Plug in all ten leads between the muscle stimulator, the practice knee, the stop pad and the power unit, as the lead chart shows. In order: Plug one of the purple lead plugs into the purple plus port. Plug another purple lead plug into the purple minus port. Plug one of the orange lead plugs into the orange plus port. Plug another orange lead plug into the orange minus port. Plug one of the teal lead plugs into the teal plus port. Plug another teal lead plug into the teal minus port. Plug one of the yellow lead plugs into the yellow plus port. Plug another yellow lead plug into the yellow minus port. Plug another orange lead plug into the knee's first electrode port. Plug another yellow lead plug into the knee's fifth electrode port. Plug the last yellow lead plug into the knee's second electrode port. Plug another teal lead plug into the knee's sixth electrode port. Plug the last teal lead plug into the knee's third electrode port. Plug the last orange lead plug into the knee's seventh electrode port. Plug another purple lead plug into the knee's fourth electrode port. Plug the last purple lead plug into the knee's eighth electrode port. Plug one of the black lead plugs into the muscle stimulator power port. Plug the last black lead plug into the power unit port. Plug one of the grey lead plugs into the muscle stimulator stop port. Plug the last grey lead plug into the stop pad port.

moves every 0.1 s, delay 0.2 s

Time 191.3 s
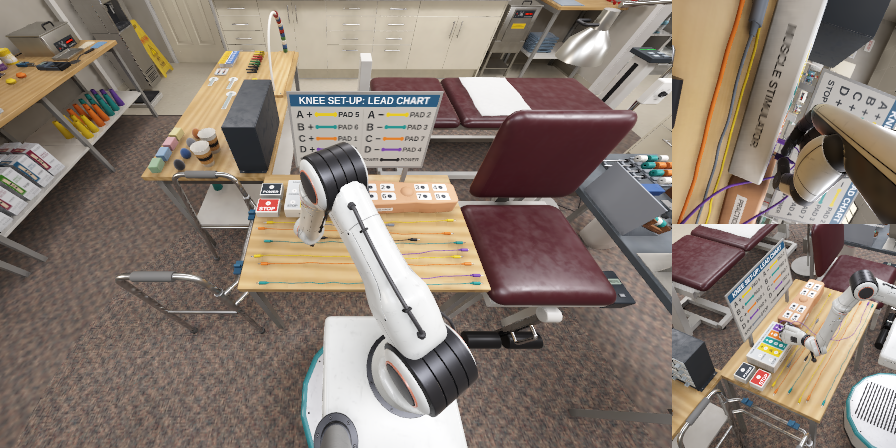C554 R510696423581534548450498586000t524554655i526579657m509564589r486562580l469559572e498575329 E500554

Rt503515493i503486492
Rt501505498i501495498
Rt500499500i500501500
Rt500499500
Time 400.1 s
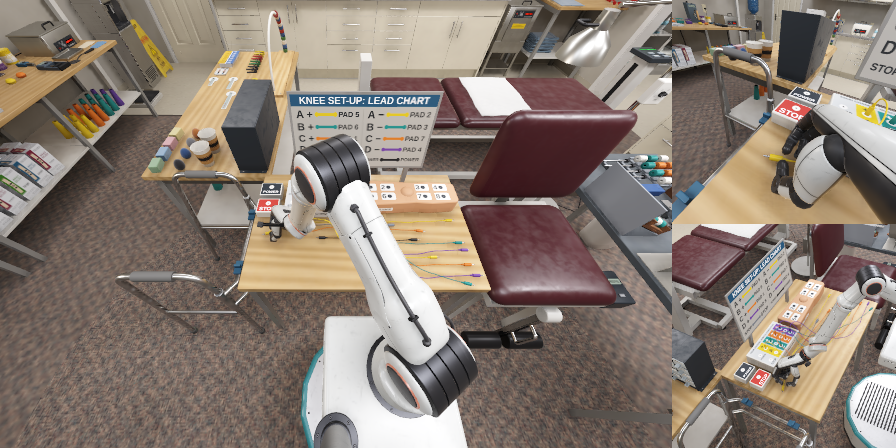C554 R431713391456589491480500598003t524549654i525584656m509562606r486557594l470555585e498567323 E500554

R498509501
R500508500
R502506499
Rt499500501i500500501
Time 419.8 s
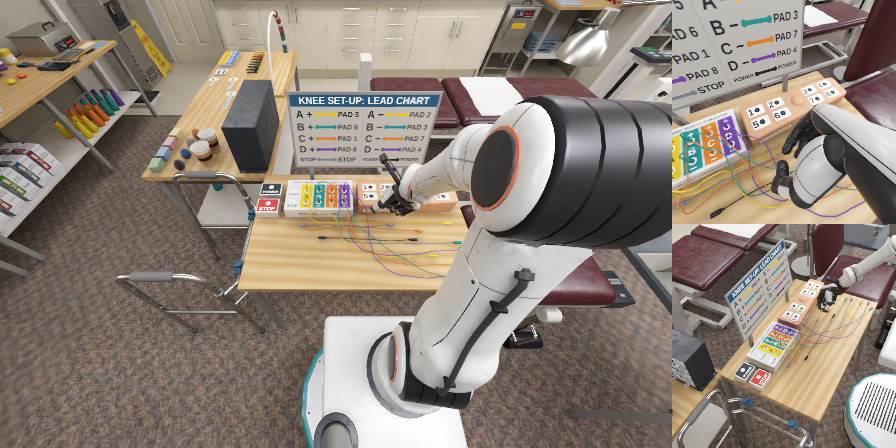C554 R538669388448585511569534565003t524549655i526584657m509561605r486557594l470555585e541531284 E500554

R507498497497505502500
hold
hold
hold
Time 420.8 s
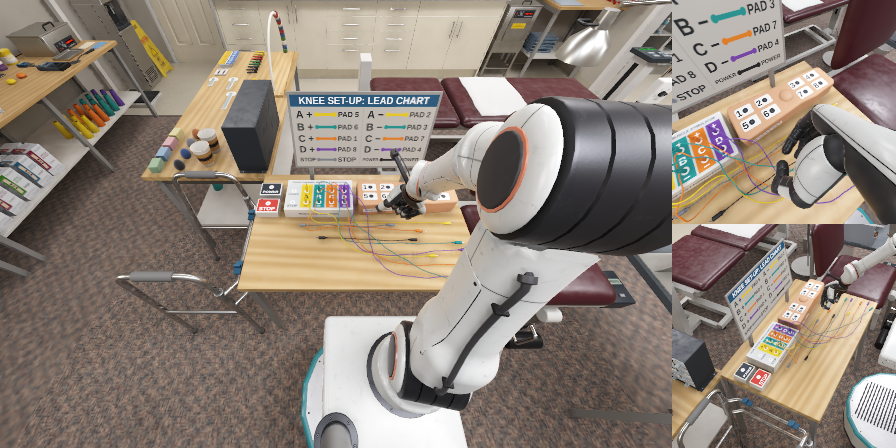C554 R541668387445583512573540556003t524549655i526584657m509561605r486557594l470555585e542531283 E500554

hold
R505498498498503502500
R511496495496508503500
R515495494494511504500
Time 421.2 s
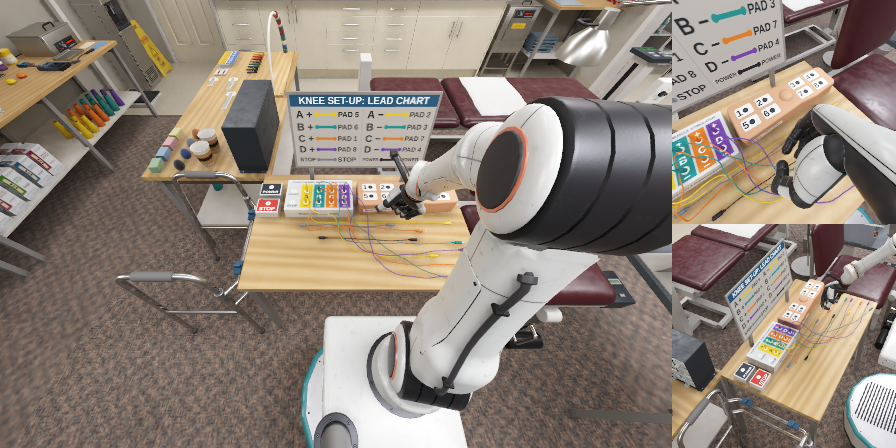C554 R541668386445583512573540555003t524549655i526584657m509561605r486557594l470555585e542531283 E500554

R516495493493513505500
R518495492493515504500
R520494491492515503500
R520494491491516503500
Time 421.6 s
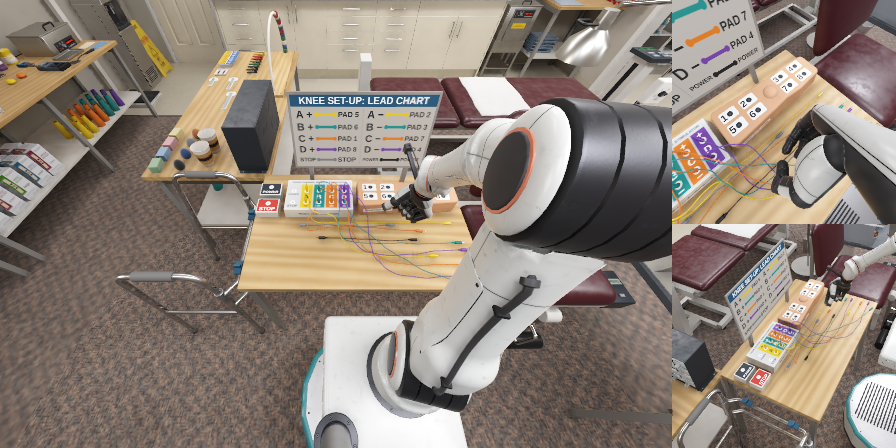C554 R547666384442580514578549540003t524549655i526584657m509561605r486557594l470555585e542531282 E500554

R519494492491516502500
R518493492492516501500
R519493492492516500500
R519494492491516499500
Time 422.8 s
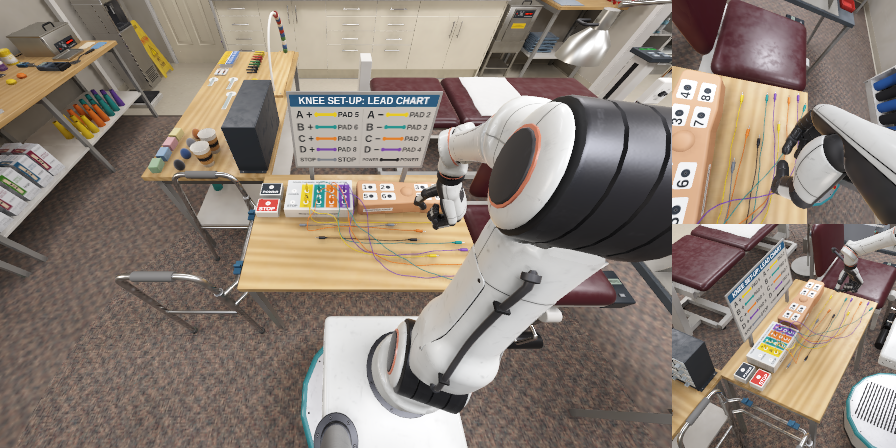C554 R573658374462589527578546457003t524549655i526584657m509561605r486557594l470555585e544531282 E500554

R515495494494515492500
R515495493494516491500
R515495494495515491500
R514496494495515491500
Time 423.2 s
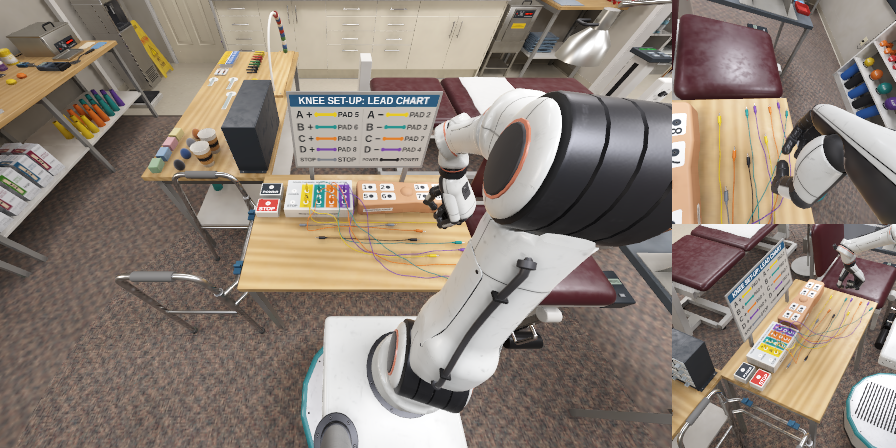C554 R581656372478594526569533436003t524549655i526584657m509561605r486557594l470555585e544532286 E500554

R515496494495515490500
R514497494496515489500
R514497495497514489500
R514497495496514489500
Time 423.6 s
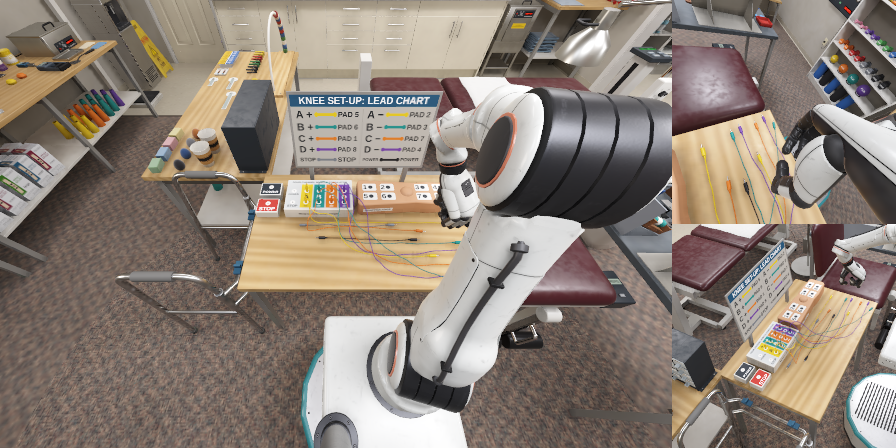C554 R589654369498597522556519420003t524549655i526584657m509561605r486557594l470555585e545534291 E500554

R515496494497514488500
R516497494497514488500
R518497493498514488500
R520496493498514488500
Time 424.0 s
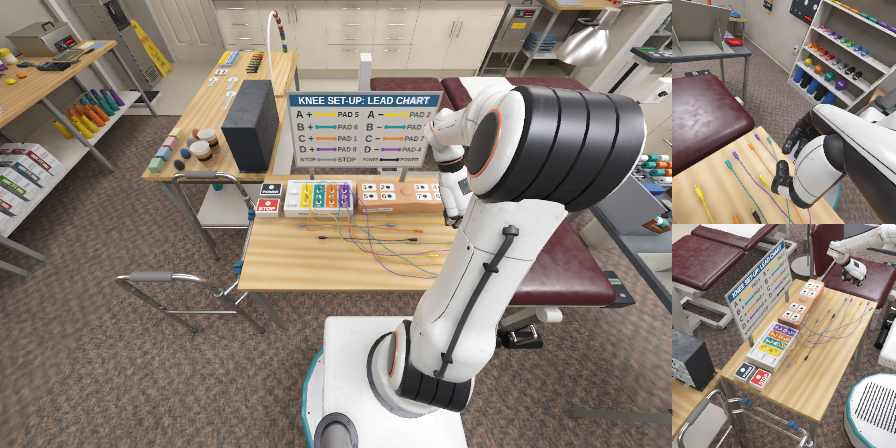C554 R597652366519597516540507409003t524549655i526584657m509561605r486557594l470555585e546536297 E500554

R522496491499515488500
R527496490500515489500
R531495488500514491500
R528495489500510495500
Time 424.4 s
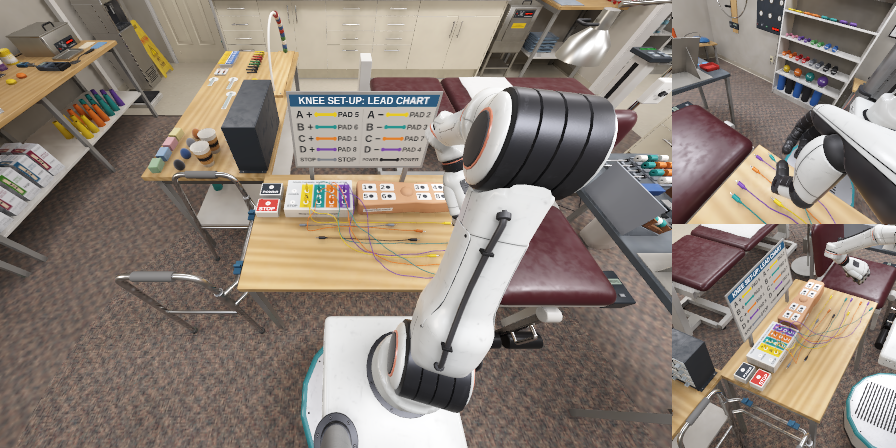C554 R607651363538592508520500402003t524549655i526584657m509561605r486557594l470555585e548539303 E500554

R522497492501507498500
R512499495
hold
R499499499500500499500
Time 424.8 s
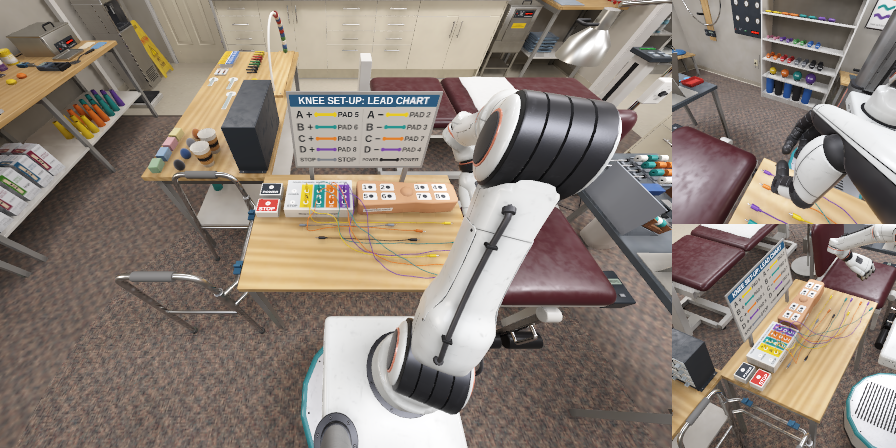C554 R618649359545589503506500400003t524549655i526584657m509561605r486557594l470555585e553541306 E500554

hold
hold
R500501499
R500506499e500507500
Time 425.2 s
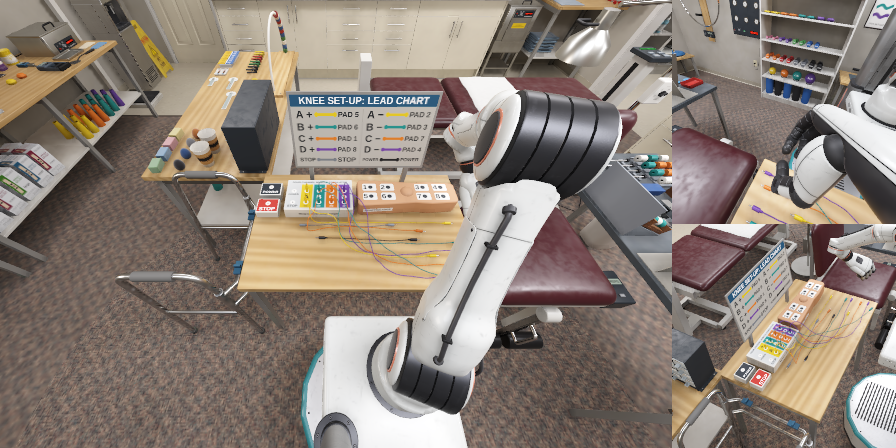C554 R619649359545589503505500400003t524549655i526584657m509561605r486557594l470555585e553542306 E500554

R500511499e500513499
R500516499e500518499
R500519499e500520500
R500524499e500522501
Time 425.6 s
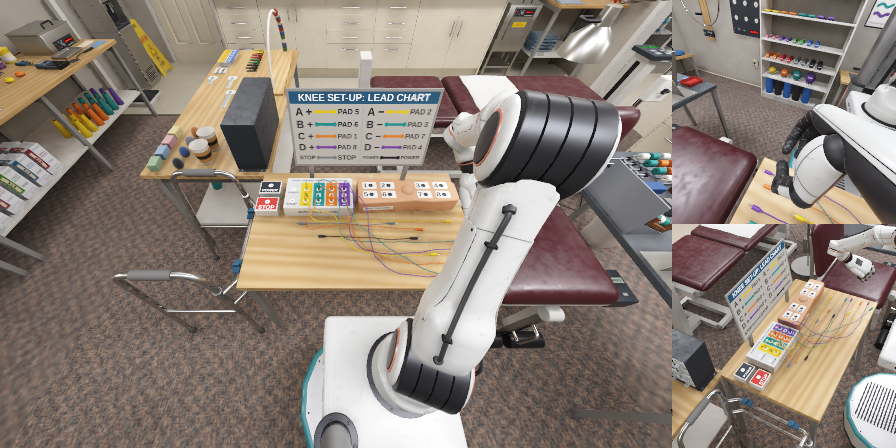C554 R619649359545589503505500400003t524549655i526584657m509561605r486557594l470555585e553541306 E500554

R500525499e500522502
R499524499e500521501
R499521499e500520500
R500518499e500519499
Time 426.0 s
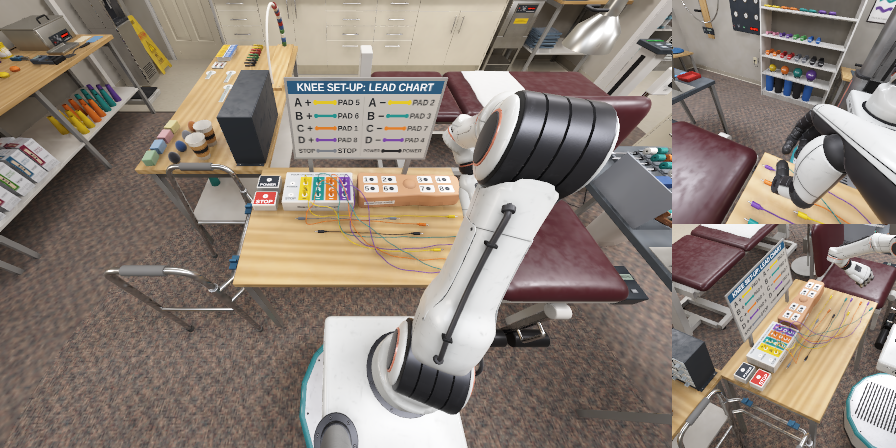C554 R619651358545589503505500400003t524549655i526584657m509561605r486557594l470555585e553541306 E500554

R500518499e500519499
R500518499e500520499
R500519499e500521499
R500520499e500521500
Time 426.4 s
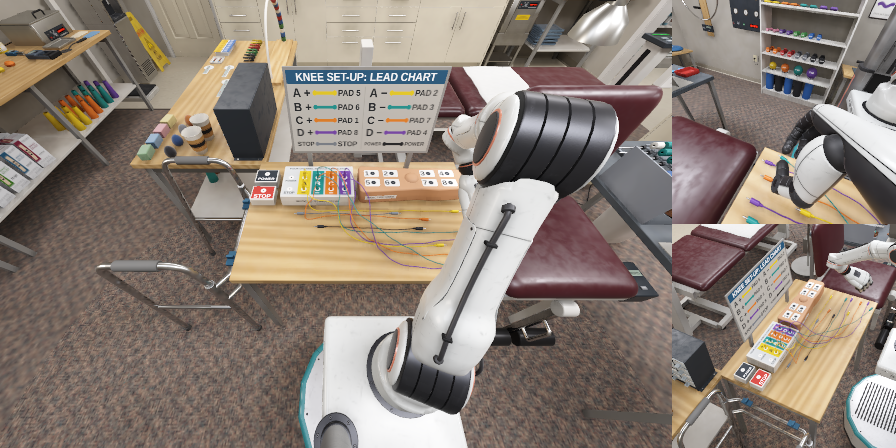C554 R619651359545589503505500400003t524549655i526584657m509561605r486557594l470555585e553541306 E500554

R500519499e500520500
R499520499e500520500
R499521499e500521500
R500520499e500521500
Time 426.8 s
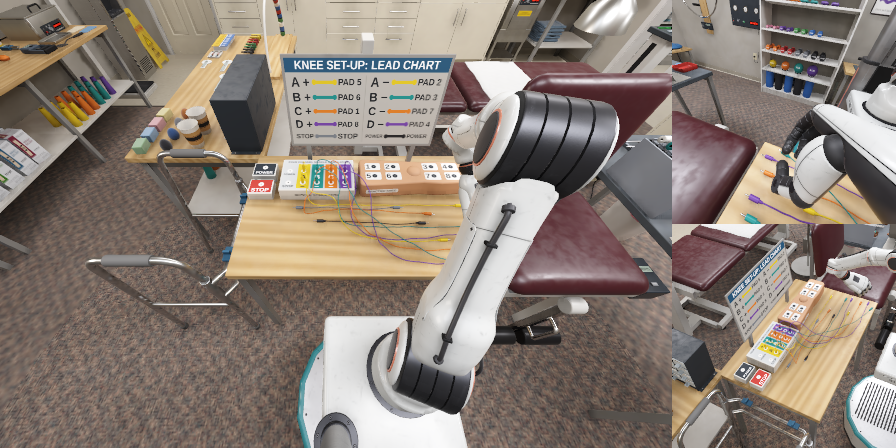C554 R619651359545589503505500400003t524549655i526584657m509561605r486557594l470555585e553541306 E500554

R500520499e500521500
R500519499e500520500
R500519499e500520500
R500520499e500520500
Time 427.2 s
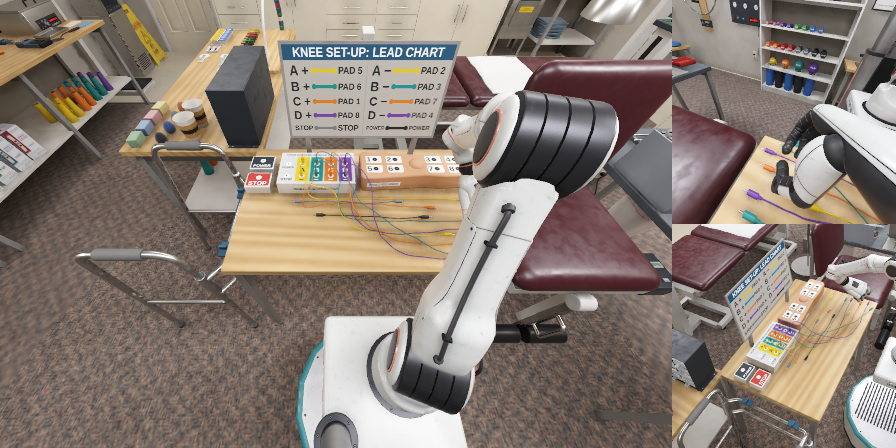C554 R619651358545589503505500400003t524549655i526584657m509561605r486557594l470555585e553541306 E500554

R500518499e500520499
R500519499e500520499
R500519499e500520500
R499519499e500520500
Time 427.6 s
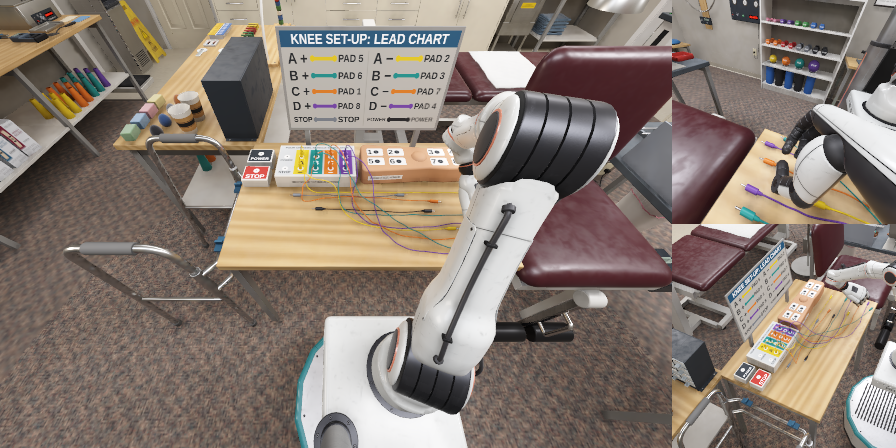C554 R619651358545589503505500400003t524549655i526584657m509561605r486557594l470555585e553541306 E500554

R499515500e499519498
R500511500e499516497
R500506499e500510498
hold
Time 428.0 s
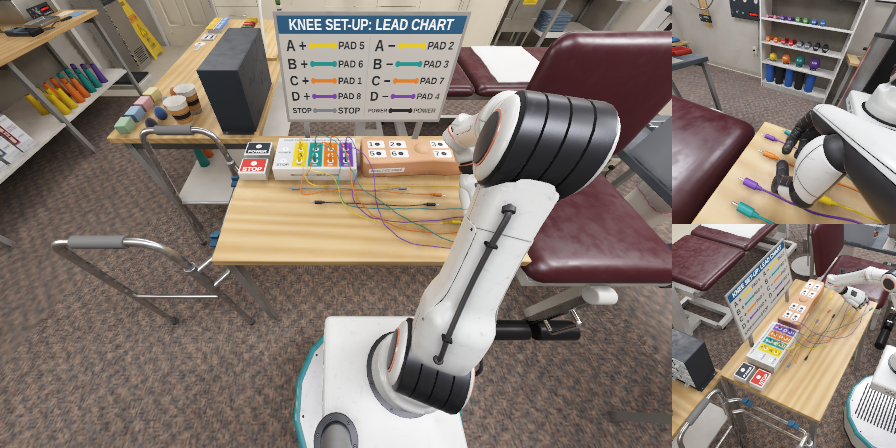C554 R618650359545589503505500400003t524549655i526584657m509561605r486557594l470555585e553541306 E500554

hold
hold
hold
hold
R508506495500501500500
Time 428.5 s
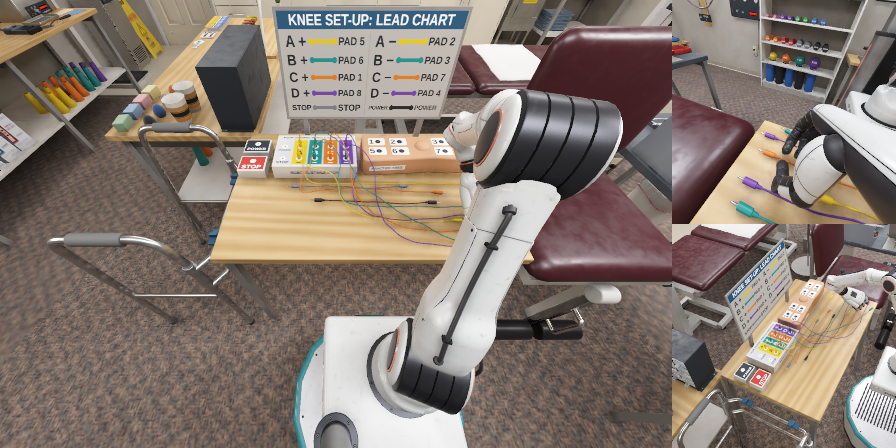C554 R618649358545589503505500400003t524549655i526584657m509561605r486557594l470555585e553541306 E500554

R516512491500502500500
R519516489500503500500
R516517490500504500500
R510516493
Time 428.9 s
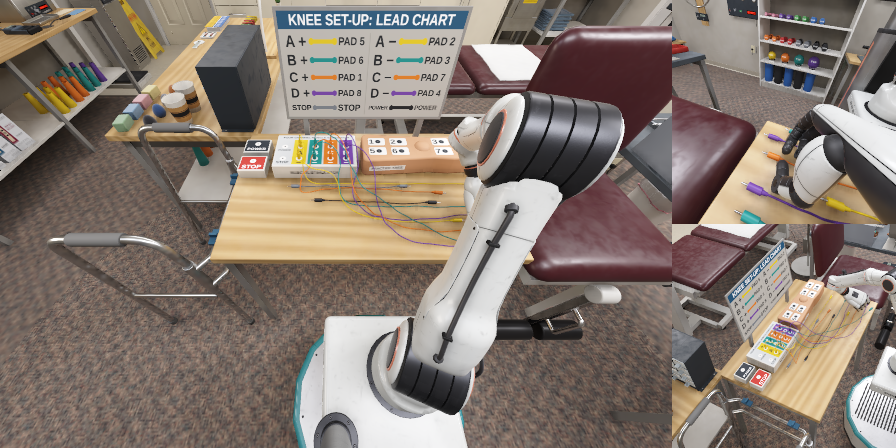C554 R623652356545589501503500400003t524549655i526584657m509561605r486557594l470555585e555542306 E500554

R504512497
R500506499
R499506499500500500500
hold
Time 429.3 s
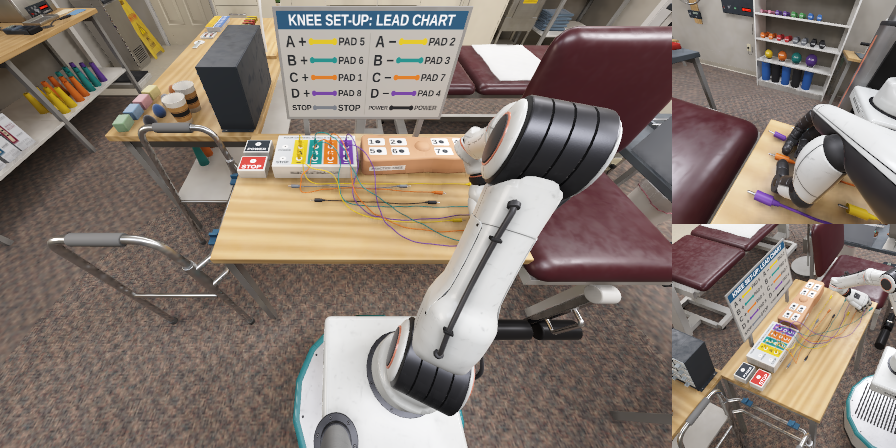C554 R627658354546589500500500400002t525550654i526584656m509561605r486557594l470555585e558545309 E500554

Rt499500500i500499500r500500499l500501499
Rt499503499i500497499m500500497r500500497l500501497
Rt499504499i500496499m500500495r500500496l501501496
Ri500497499r500500496l501501496
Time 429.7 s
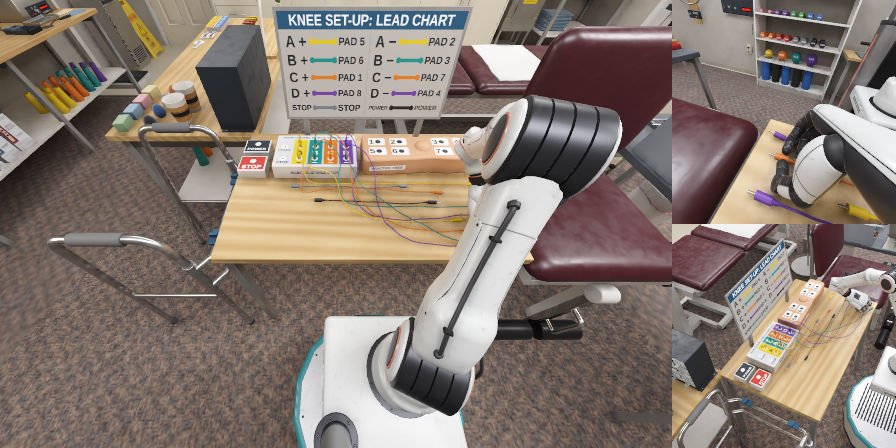C554 R627658354546589500500500400002t525550654i526584655m509561605r486557594l470555584e558545309 E500554

Rt499501500i500499500m500500495r500500496l501501496
Rt499501501i500500501m500500496r500500496l501501497
Rm500500496r500501496l500501497
Rm500500496r500501496l500501497
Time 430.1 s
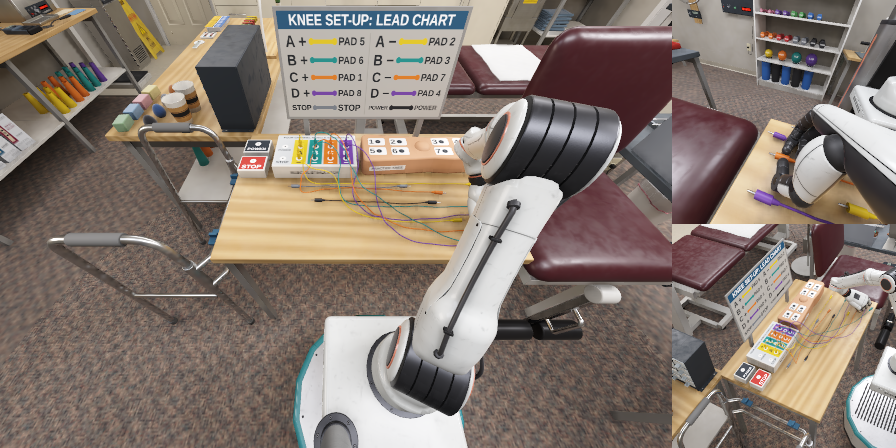C554 R627658354546589500500500400000t526551652i526581654m509562599r486557588l470557579e558545309 E500554

Rt499502501i500499501m500500496r500501496l500501497
R500502498t499505499i500496499m500501497r499501497
R500495498t500511496i502490496m500501499r499502499
R499486499t501518492i503485492m500501499r499502499l500500499
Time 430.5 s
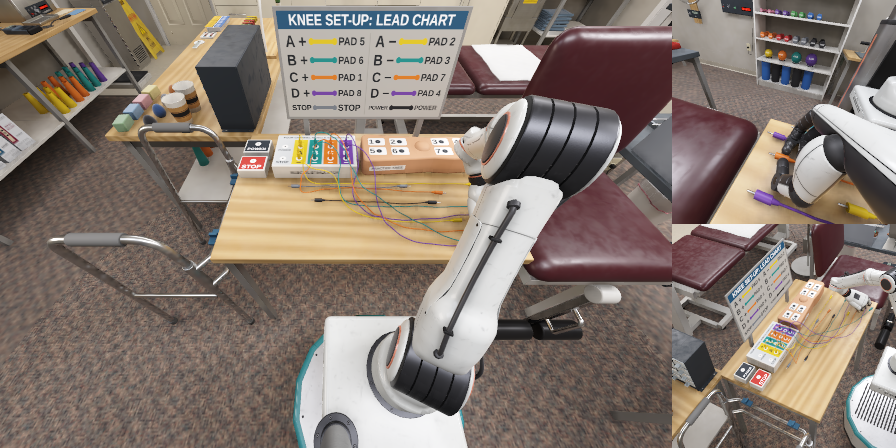C554 R627658354546589500500500400000t526552653i526581655m509562594r486558584l470558576e558545309 E500554

R498474501501501501500t501515493i502487493m500501497r500502498l500501498
R495466504502502503500t501512495i501489495r500501497
R490459509505504506500m500501497r500501497l500501498
R486459513507507509500t502514493i503487493
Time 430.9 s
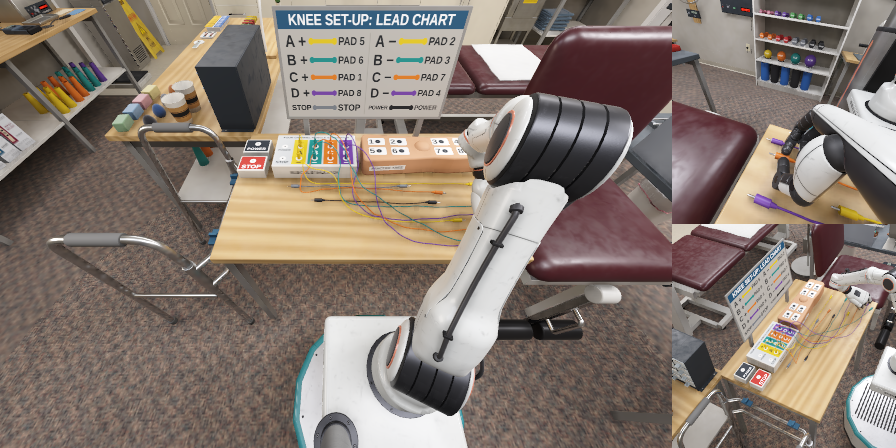C554 R626652354545589500500501400000t525554653i526580655m509563592r486560582l469559574e557543306 E500554

R483464516508508511500t502516492i503485492
R482470518509508513500t502518491i503483491
R480475519510509513500
R479479520510509513500t502519490i504482490
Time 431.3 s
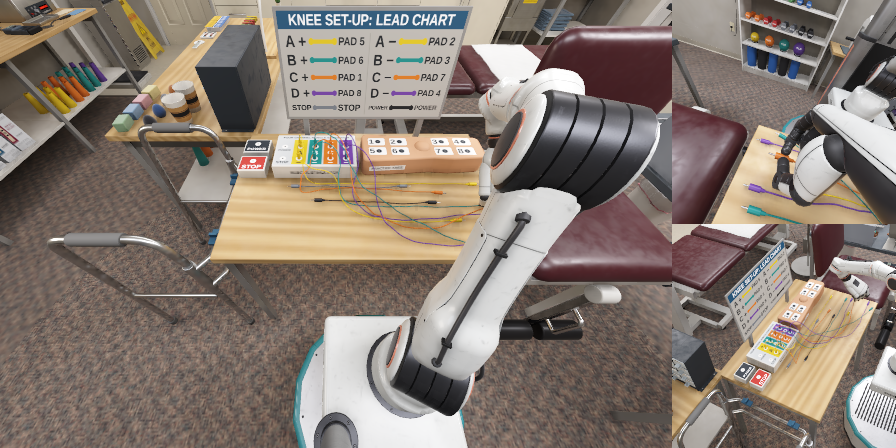C554 R619634361532595507488511401000t525554654i526580656m509564589r486561580l469560572e556540301 E500554

R477482522510508513500
R476485522510508513500
R475487523511508514500
R475488523511508514500
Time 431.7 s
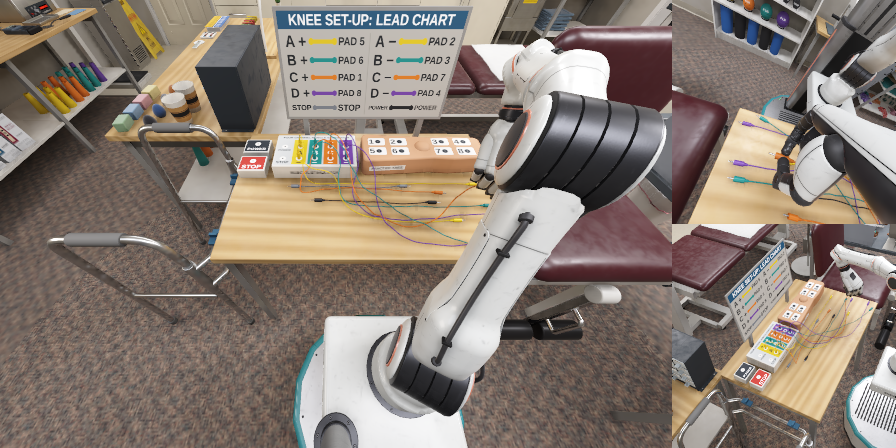C554 R609625371515597517472521406000t525554654i526580656m509564589r486561580l469560572e557540301 E500554

R475490524511509513500
R474491524510509513500
R474492524511508514500
R474493523511508514500
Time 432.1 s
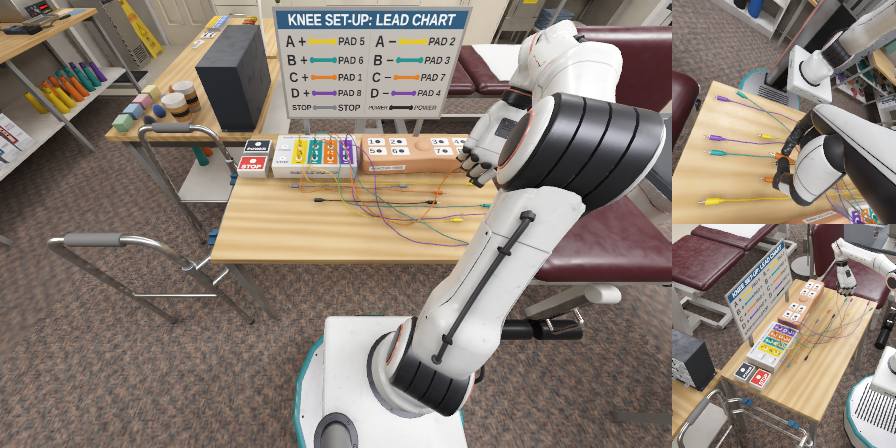C554 R597621382500595531455528415000t525554654i526580656m509564589r486561580l469560572e558541302 E500554

R474494523511508514500
R474495524511508513500
R474496524511509513500
R473497524512509514500
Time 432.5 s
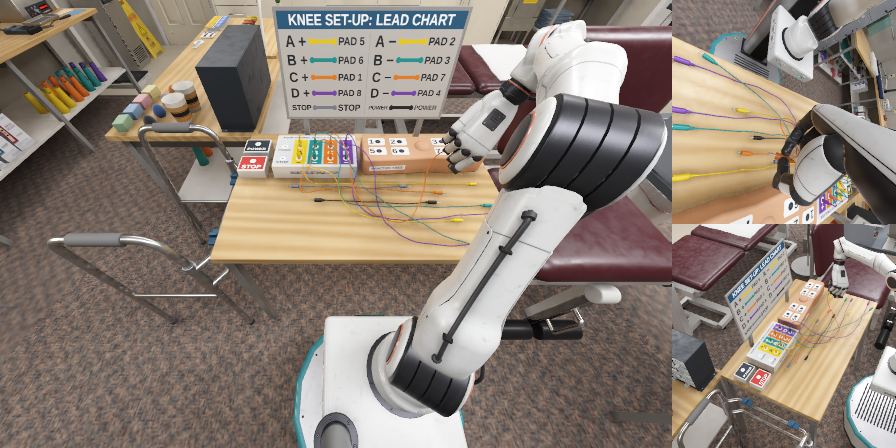C554 R586618392488590543442529424000t525554654i526580656m509564589r486561580l469560572e559541302 E500554

R474497523512508514500
R474497522512508513500
R474498523511509513500
R474499523511509513500
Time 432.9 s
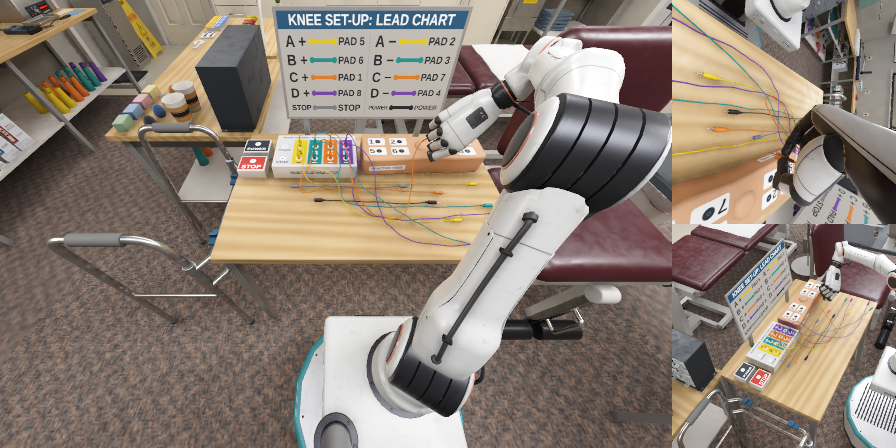C554 R573617405478577560425526439000t525554654i526580656m509564589r486561580l469560572e559540301 E500554

R474500523511508513500
R474500523512508514500
R474501523512509514500
R474502523511509513500
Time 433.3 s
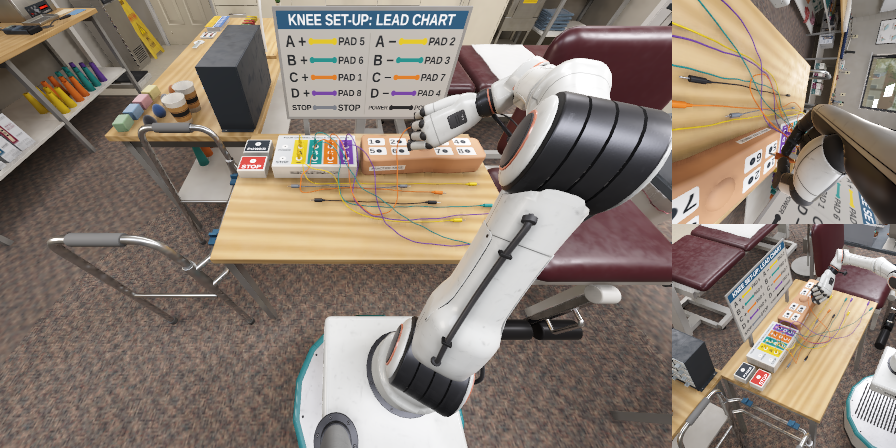C554 R561616417473563573414519453000t525554654i526580656m509564589r486561580l469560572e558540300 E500554

R472502524511509513500
R472504526511508513500
R470508529510507511500
R472512530508506509500
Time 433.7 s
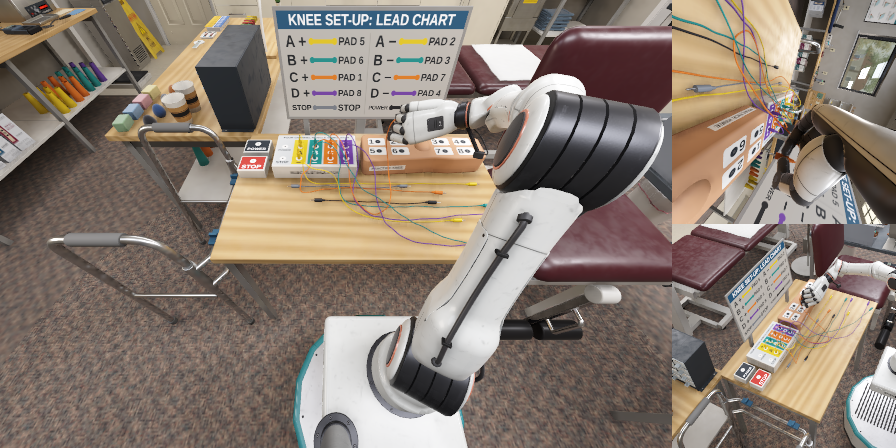C554 R550616429473546585406507467000t525554654i526580656m509564589r486561580l469560572e556540301 E500554

R478513524505504505500
R487513518503502502500
R493510511502501501500
R496508507
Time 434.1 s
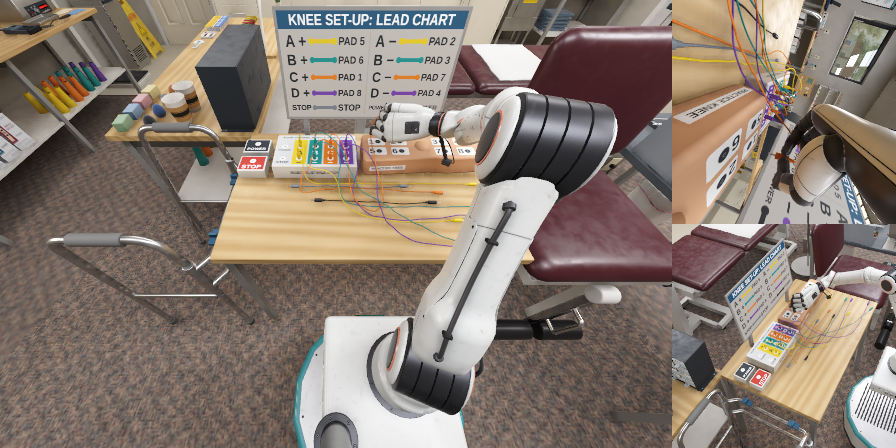C554 R540620440475536590404500473000t525554654i526580656m509564589r486561580l469560572e555543308 E500554

Rt502518490i504482490
R500501500t502514493i503486493m500501499r500501499l500500499
Rt501510496i502490496m500501498r499501498
Rt501509496i502492496m500500499
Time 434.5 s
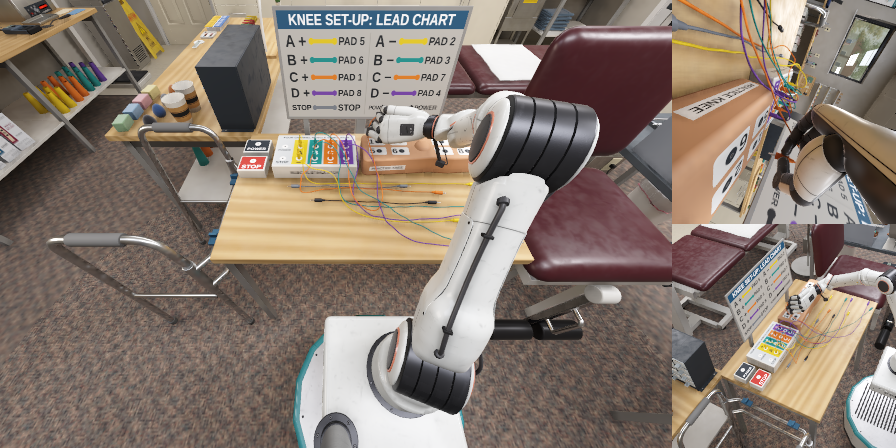C554 R538623444475535591403499474000t525554654i526579656m509564589r486561580l469560572e555546311 E500554

Ri501491496r499500500
Rm500500501l501500501
R500502499499500501500
R499507498498500502500
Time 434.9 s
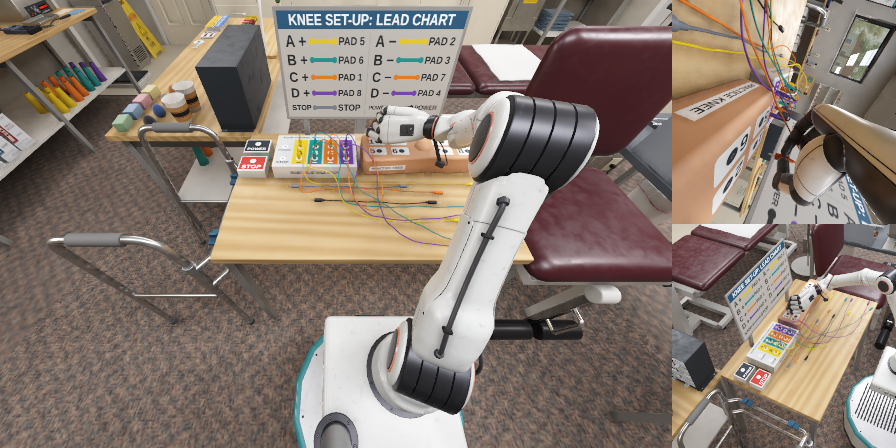C554 R538624444475535591403499474000t525554655i526579657m509564588r485561578l468560571e555546311 E500554

R499510498497500502500
R500509499496500502500
R500507499
R500506499
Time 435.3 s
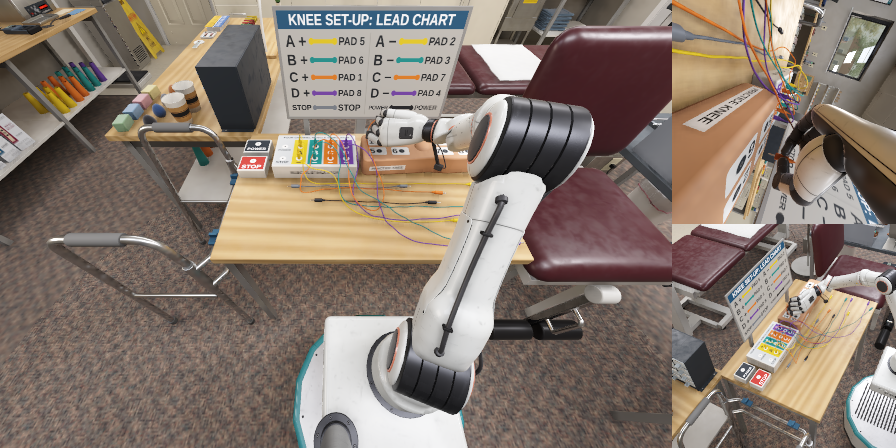C554 R538627444475537589403496474000t525554655i526579657m509565588r485561579l468560572e556547313 E500554

R499506499
R500505499
R500505499
R500505499
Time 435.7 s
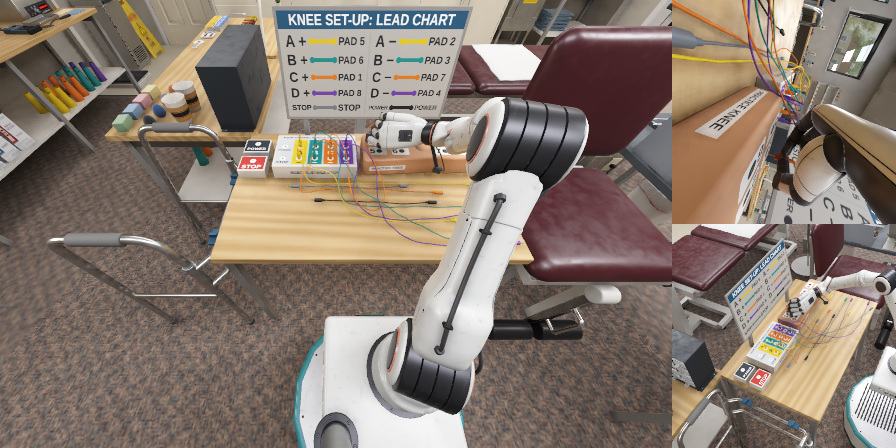C554 R537631444474539589404495474000t525554655i526579657m509565588r485561579l468560572e556548314 E500554

Rt501510495
R500503499t501512494i502489494
Rt502514493i503487493
Rt502516492i503485492
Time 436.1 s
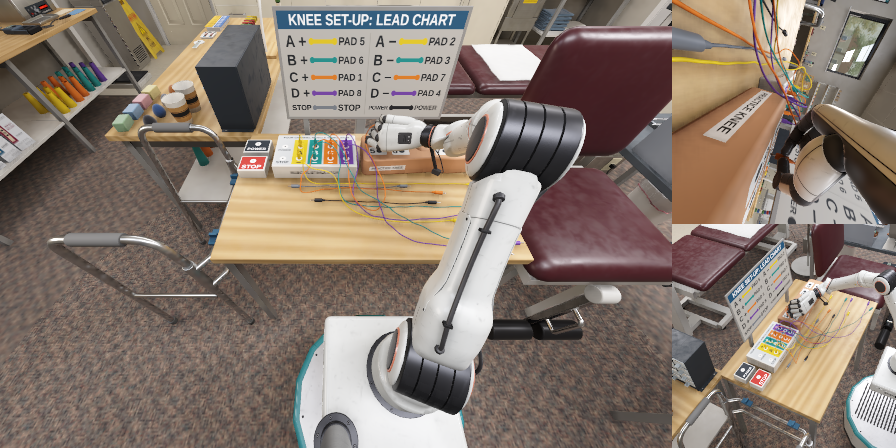C554 R537632444474538589404495474000t525554655i526579657m509565588r485561579l468560572e556549315 E500554

Rt503519490i504483490
Rt502520489i503481488
R501501498t503520489i504481489
R500502499
